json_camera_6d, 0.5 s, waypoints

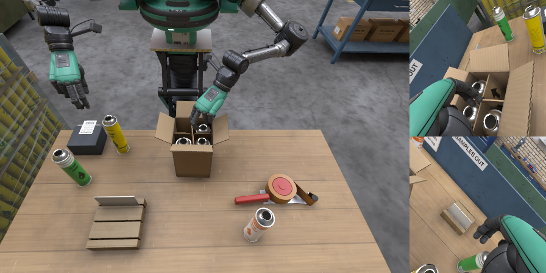R -376 -123 642, -5 63 77, 27 75 -60, 57, tips 15 11 124, 23 83 126, 7 82 125, -10 40 66, -21 39 60. L -3 -57 723, -4 62 79, 74 -52 44, 57, tips 15 -11 125, 24 -83 126, 7 -83 125, -10 -41 60, -22 -40 54. Base. Camera 784, 3 -62 -78
{"right": {"position": [-0.376, -0.123, 0.642], "rotation": [0.963, -0.177, 0.204, 0.266, 0.755, -0.600], "gripper": 0.057, "thumb": [0.015, 0.011, 0.124], "index": [0.023, 0.083, 0.126], "middle": [0.007, 0.082, 0.125], "ring": [-0.010, 0.040, 0.066], "little": [-0.021, 0.039, 0.060]}, "left": {"position": [-0.003, -0.057, 0.723], "rotation": [-0.676, -0.596, 0.433, 0.736, -0.515, 0.439], "gripper": 0.057, "thumb": [0.015, -0.011, 0.125], "index": [0.024, -0.083, 0.126], "middle": [0.007, -0.083, 0.125], "ring": [-0.010, -0.041, 0.060], "little": [-0.022, -0.040, 0.054]}, "base": [0.000, 0.000, 0.000]}

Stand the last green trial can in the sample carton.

{"right": {"position": [-0.391, -0.103, 0.641], "rotation": [0.960, -0.184, 0.209, 0.274, 0.753, -0.598], "gripper": 0.068, "thumb": [0.015, 0.006, 0.124], "index": [0.023, 0.088, 0.126], "middle": [0.007, 0.088, 0.125], "ring": [-0.010, 0.040, 0.066], "little": [-0.021, 0.039, 0.059]}, "left": {"position": [-0.002, -0.073, 0.702], "rotation": [-0.676, -0.596, 0.434, 0.736, -0.515, 0.439], "gripper": 0.057, "thumb": [0.015, -0.010, 0.125], "index": [0.024, -0.083, 0.126], "middle": [0.006, -0.084, 0.125], "ring": [-0.010, -0.041, 0.065], "little": [-0.022, -0.040, 0.058]}, "base": [0.000, 0.000, 0.000]}
